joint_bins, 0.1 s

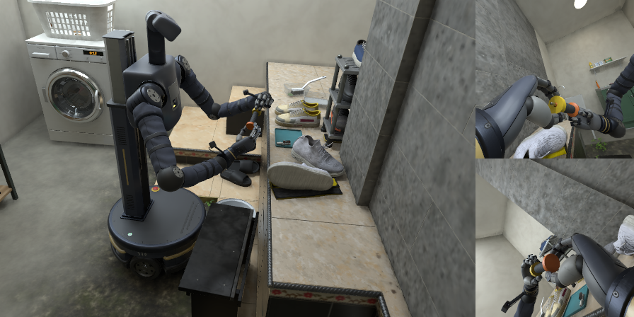R joints 44 48 -85 111 79 55 50, 475 -46 867, 16 91 37, 87 -31 39, 36, tips 14 20 124, 24 72 126, 6 70 125, -10 42 56, -22 42 51. L joints 30 20 -13 95 122 -69 -49, 490 49 906, -15 -91 -37, -21 40 -89, 34, tips 15 -21 124, 23 -69 125, 5 -69 125, -10 -43 56, -22 -42 51. Torso joints 508. Base. Camera 566 -1436 1564, -8 85 -53, 99 14 6

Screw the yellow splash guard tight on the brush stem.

129 134 130 138 148 112 136 55 128 128 128 128 128 128 128 128 128 128 128 128 128 128 128 139 121 129 112 132 101 94 50 128 128 128 128 128 128 128 128 128 128 128 128 128 128 128 128 128 128 128
